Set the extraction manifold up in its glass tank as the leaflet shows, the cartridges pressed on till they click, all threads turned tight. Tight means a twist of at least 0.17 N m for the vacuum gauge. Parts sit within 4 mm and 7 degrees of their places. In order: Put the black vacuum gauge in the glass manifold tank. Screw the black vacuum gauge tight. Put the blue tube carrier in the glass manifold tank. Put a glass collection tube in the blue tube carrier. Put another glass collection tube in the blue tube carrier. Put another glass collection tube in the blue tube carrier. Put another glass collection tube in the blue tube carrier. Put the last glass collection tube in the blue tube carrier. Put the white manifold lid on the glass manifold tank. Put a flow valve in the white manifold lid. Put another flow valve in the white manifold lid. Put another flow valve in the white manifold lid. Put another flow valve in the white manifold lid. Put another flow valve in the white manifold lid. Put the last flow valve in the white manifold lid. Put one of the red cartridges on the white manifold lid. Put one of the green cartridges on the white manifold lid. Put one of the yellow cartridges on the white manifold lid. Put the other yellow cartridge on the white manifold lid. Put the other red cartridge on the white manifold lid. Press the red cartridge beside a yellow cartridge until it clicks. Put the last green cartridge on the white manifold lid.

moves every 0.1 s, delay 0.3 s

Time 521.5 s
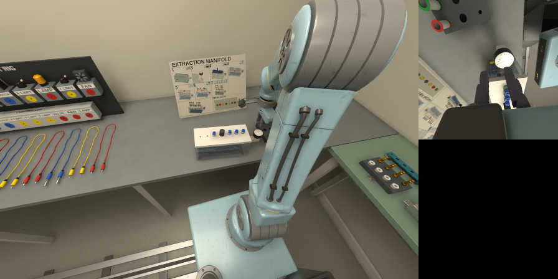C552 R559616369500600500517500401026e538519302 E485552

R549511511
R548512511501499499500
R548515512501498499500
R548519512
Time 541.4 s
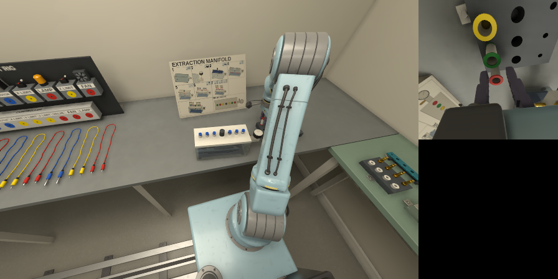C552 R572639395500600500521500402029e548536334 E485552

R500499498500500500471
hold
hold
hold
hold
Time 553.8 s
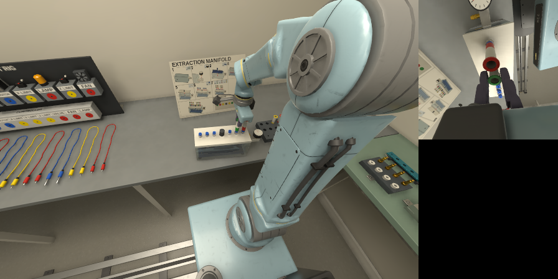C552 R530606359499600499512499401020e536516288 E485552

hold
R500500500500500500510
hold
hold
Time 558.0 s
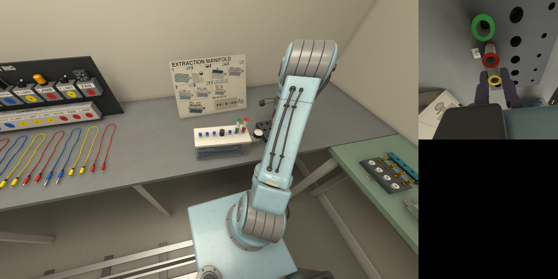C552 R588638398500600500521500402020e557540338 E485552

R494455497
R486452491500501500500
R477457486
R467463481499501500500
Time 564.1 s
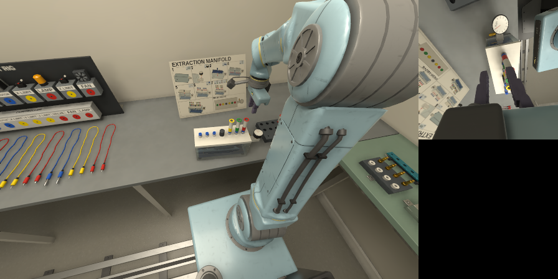C552 R545596370499600499514499401029e538517291 E485552

R544519522501499500500
R545519522
R545519522500499500500
R543519522500499500500e523517532
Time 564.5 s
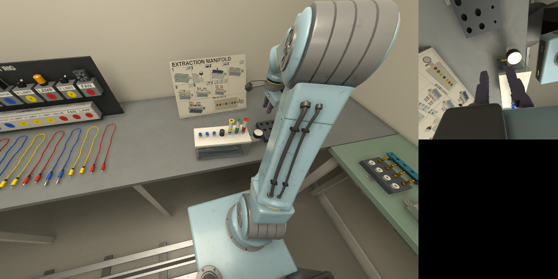C552 R564605379500600499516499401029e541520306 E485552

R543519522
R545519522501499500500
R544520522501498500500
R544519522
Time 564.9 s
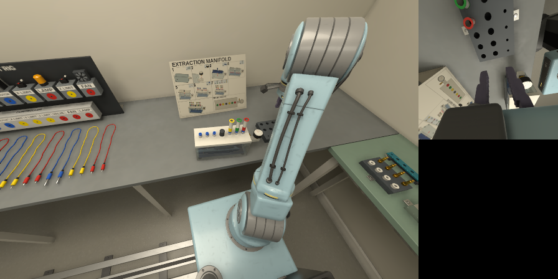C552 R584614389499600499518499402029e549527320 E485552

R543520521500499499500
R537525519500499499500
R528529514
R515527508
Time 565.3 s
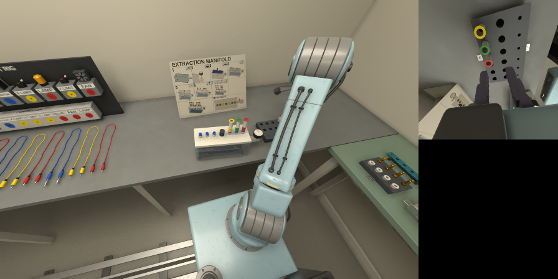C552 R603622399499600500520500402029e560538333 E485552

R505523503
R500516501
R500511500
R500505500
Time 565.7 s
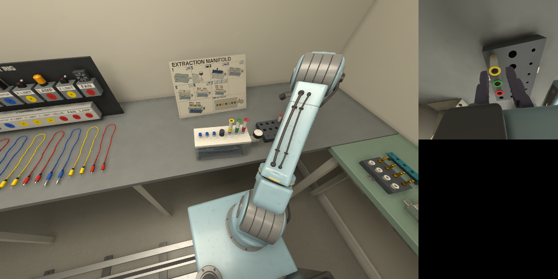C552 R613634404500600499520499402029e569549342 E485552

R499502500
hold
hold
R500500499
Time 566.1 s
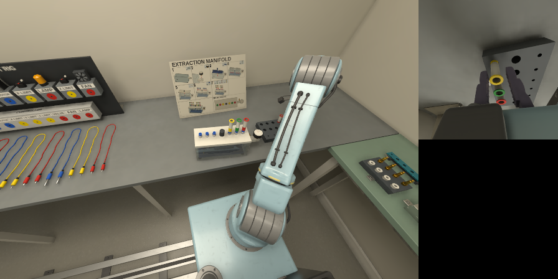C552 R613638404500600500520500402029e570551344 E485552

R500500498500499500471
R500500498
R500500499500500500500
hold
hold
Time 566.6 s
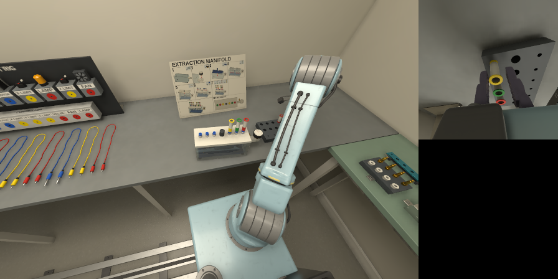C552 R613639404500600500521500402026e570551344 E485552

hold
R500498500
R500489500
R500478500
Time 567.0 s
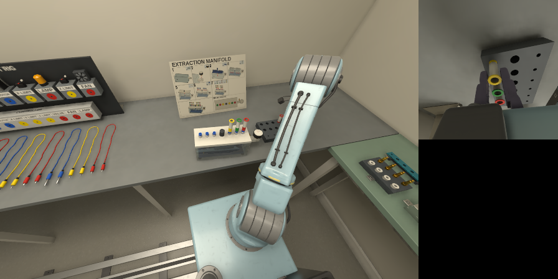C552 R613639403500600500521500402020e570550344 E485552

R498464499
R494455497
R484453493
R475458489500501500500
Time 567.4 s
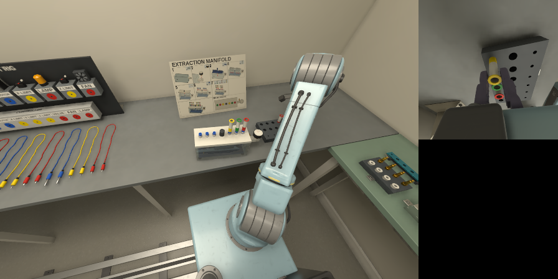C552 R613634403500600500521500402020e569549342 E485552

R464466485
R458476481
R455482480499501500500
R454484480
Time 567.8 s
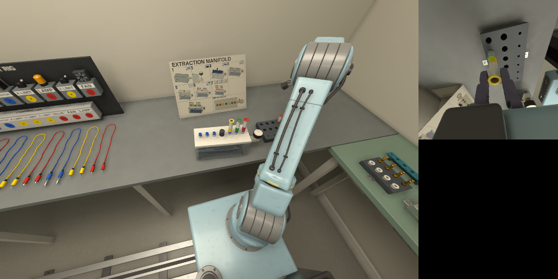C552 R607614401500600500520500402020e563539335 E485552

R453485480500501501500
R454485480500501501500
R453484479
R453484480499501500500
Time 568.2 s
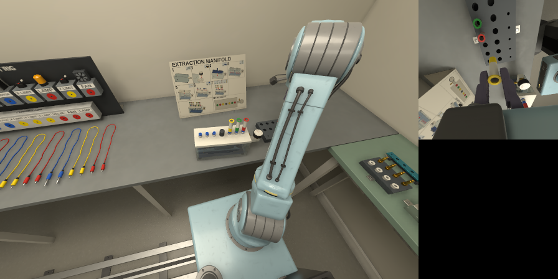C552 R587605392500600500519500402020e551529322 E485552

R454484480499502500500
R453484480
R454485480500501500500
R454485481
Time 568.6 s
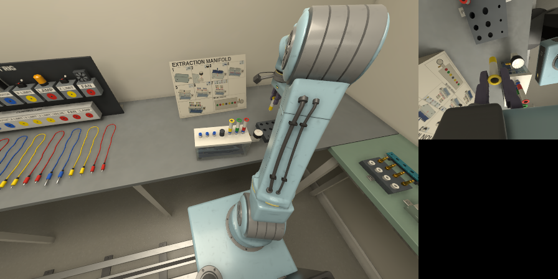C552 R567598383500600500517500402020e542521308 E485552

R454484480500501500500
R453484480
R453486479500501501500
R454489480500501501500
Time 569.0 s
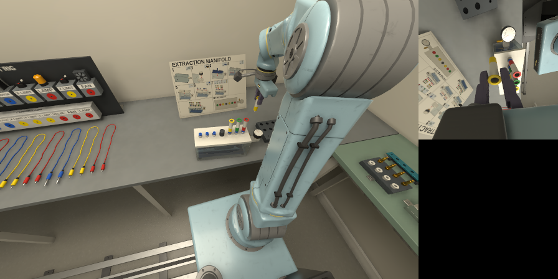C552 R546591374500600500515500401020e538518295 E485552

R452494480499501500500
R453503481499501500500
R460516484500501500500
R470526487
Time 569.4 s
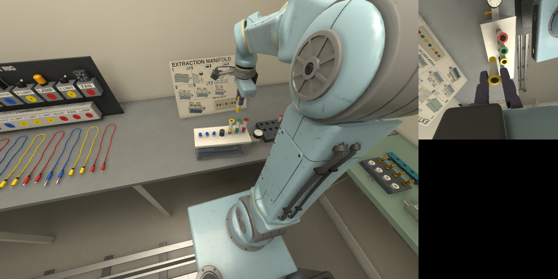C552 R525585365500600500513500401020e536516285 E485552

R480533491
R490533496
R496524498500500501500
R499514499
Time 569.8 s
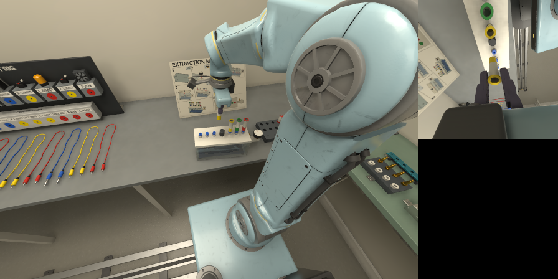C552 R508590357501600500512500401020e535516283 E485552

R500506500
hold
hold
hold
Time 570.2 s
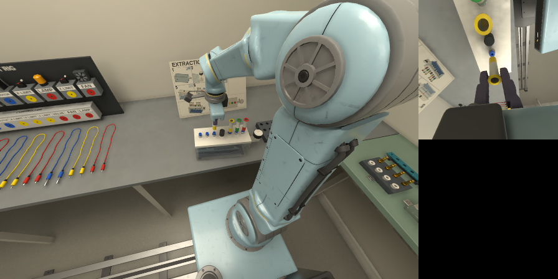C552 R505601356500600500512500401020e533516286 E485552

R501504500
R501507500
R500507500
R500506500
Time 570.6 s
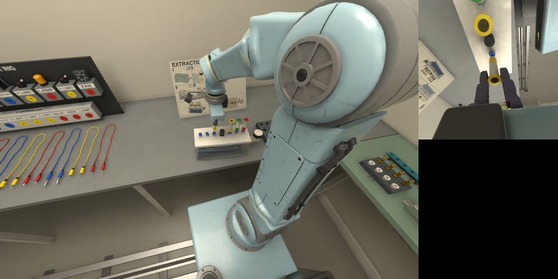C552 R505602356500600500512500401020e533516286 E485552

R500507500
R500508500
R500510500
R500513500
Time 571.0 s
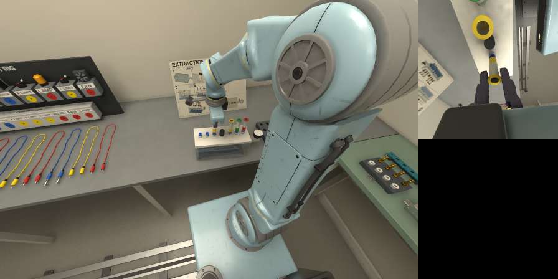C552 R505605356500600500512500401020e533516288 E485552

R500513500
R500511499
hold
hold
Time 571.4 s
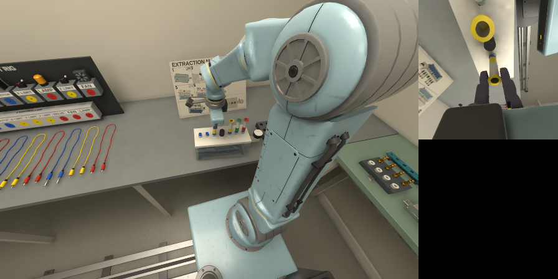C552 R505607356500600500512500401020e532517289 E485552

R500506500
R500501500
R500500500500500500500
hold
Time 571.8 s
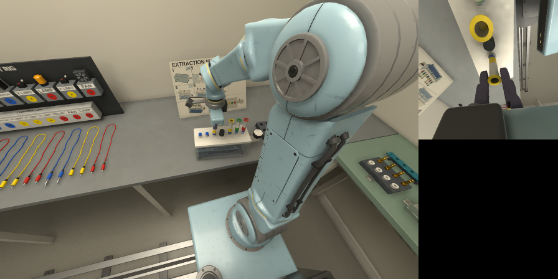C552 R505607356500600499512499401020e532517289 E485552

hold
R500501500500500500510
R500501500500500500509
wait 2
R500494501
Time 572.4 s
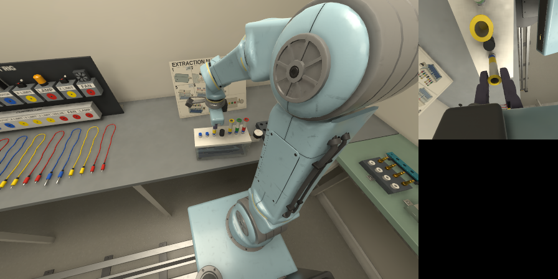C552 R505607356500600499512499401020e532517288 E485552

R500484501
R502472502
R506463503
R514463507
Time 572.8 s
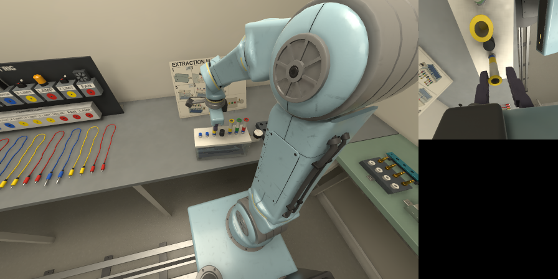C552 R505606356500600499512499401029e532516288 E485552

R523472511500499500500
R533484517
R542498520500499500500
R545509521500499500500
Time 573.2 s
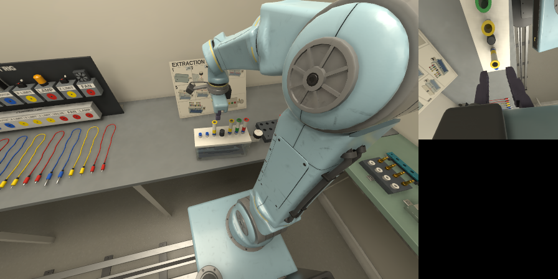C552 R508592358500600500512500401029e534516284 E485552

R544517521500499499500
R543520521500499499500
R543523521500499500500
R543523521500499500500
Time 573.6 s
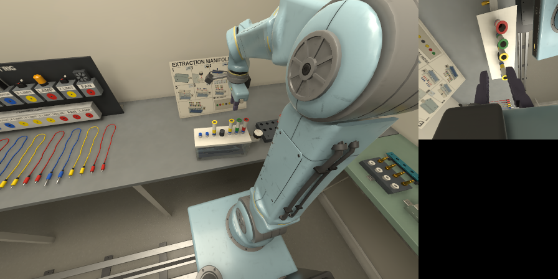C552 R525589366499600499514499401029e536516287 E485552

R542522520500499500500
R542522520500499500500
R543523520501499500500
R542523520501498500500e516512530
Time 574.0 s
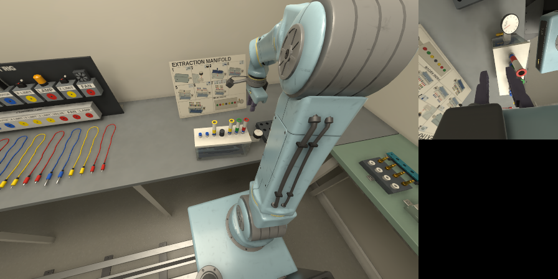C552 R544599375500600499515499401029e537518299 E485552

R543523520e519514531
R543523521500499499500e519516531
R542523521500499499500
R542523521
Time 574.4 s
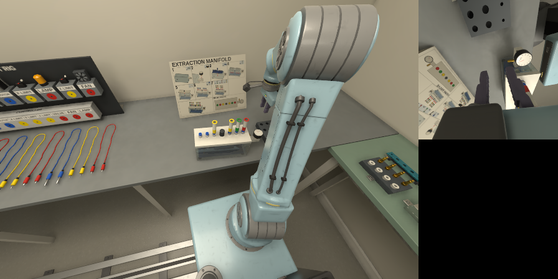C552 R563609384499600499518499402029e542523313 E485552

R542524520501499500500
R538526518
R533530516500499500500
R523530511
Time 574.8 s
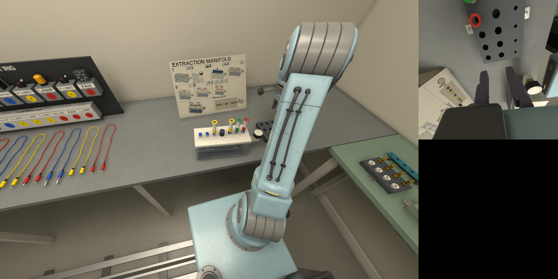C552 R582619393500600499519499402029e551531327 E485552

R511526505
R502519501
R499514500
R500508500
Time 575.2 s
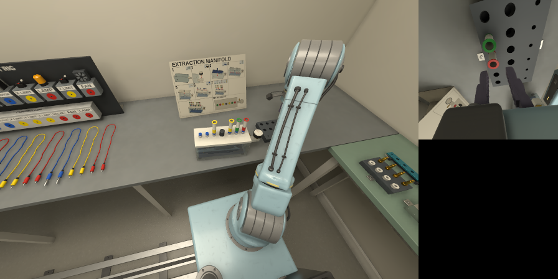C552 R596632400499600499521499402029e560541337 E485552

R500503500
hold
hold
hold
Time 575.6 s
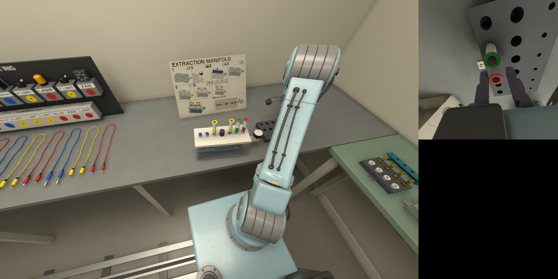C552 R597638400500600499521499402029e561544340 E485552

R500500499
R500500498500500500471
hold
hold
hold
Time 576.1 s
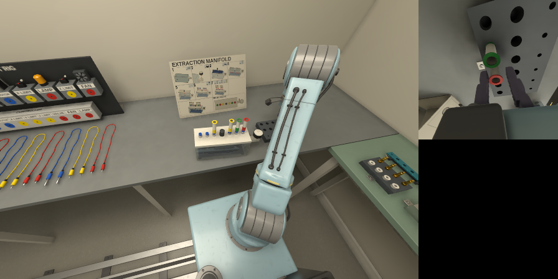C552 R597639400500600499521499402029e561544340 E485552

hold
hold
R500498500
R500489500
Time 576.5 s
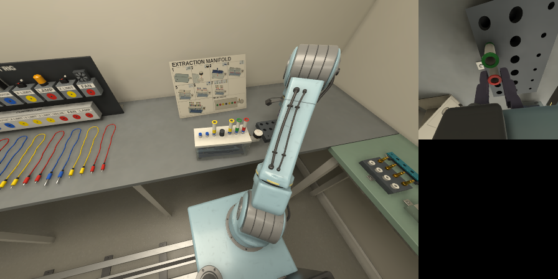C552 R597638400500600499521499402020e561543340 E485552

R500479500
R498466499
R494457497
R486452493
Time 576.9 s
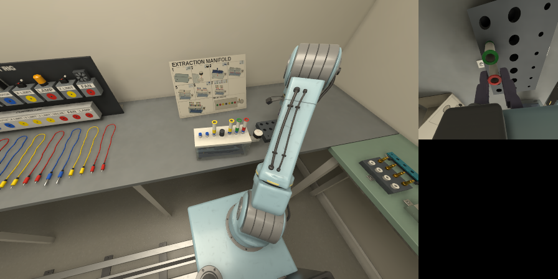C552 R597635400500600499521499402020e561543339 E485552

R477456489500501500500
R468466486
R461475483
R457481481500501500500
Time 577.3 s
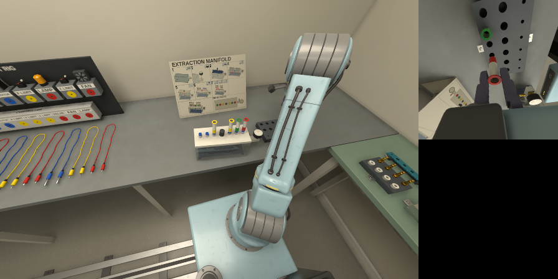C552 R592616398500600500520500402020e557536332 E485552

R455483480
R455483479499501500500
R455484479
R455484480500501500500
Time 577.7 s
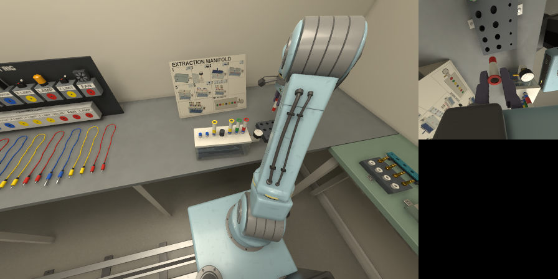C552 R575605390500600500519500402020e548527320 E485552

R455484481500501500500
R455483480500501501500
R455483480500501501500
R455483480500502500500
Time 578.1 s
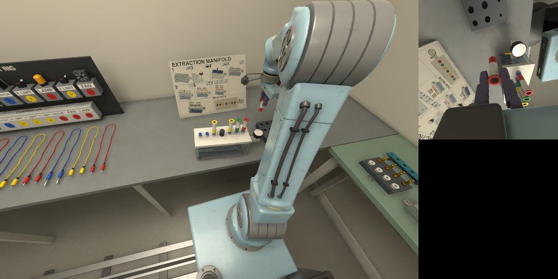C552 R555598381501600500517500402020e540521306 E485552

R456484481
R455484480
R456484480500501500500
R455484480
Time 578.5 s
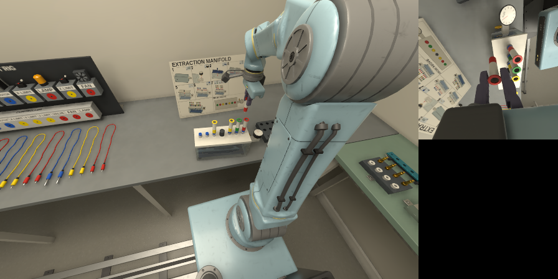C552 R535591372500600500515500401020e537517294 E485552

R456485481499501501500
R458492482
R460503483500501500500
R469520486500501500500
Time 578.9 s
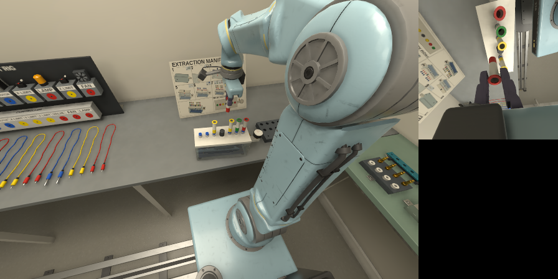C552 R515583363501600500514500401020e535516285 E485552

R479534490
R489538495
R495533498
R499523499
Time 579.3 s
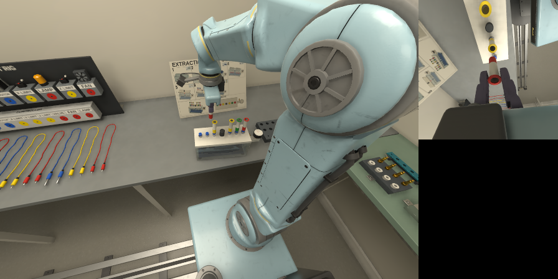C552 R500588356500600500512499401020e534516283 E485552

R500514500
R500506500
hold
hold
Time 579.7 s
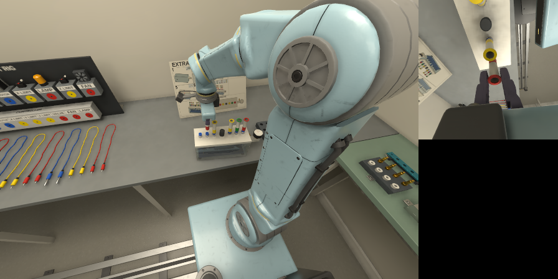C552 R498601355500600499512499401020e532516287 E485552

R500503500
R500507500499500501500
R499508500
R500507500
R500507500
